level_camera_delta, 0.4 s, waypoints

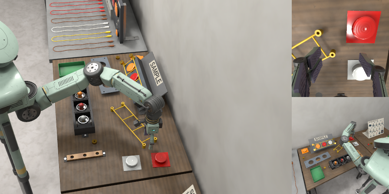R 99 1336 1083, -1 100 0, 12 0 -99, 77. Base. Camera 1423, 4 70 72, 100 -6 0

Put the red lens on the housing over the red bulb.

R556526453500501499500
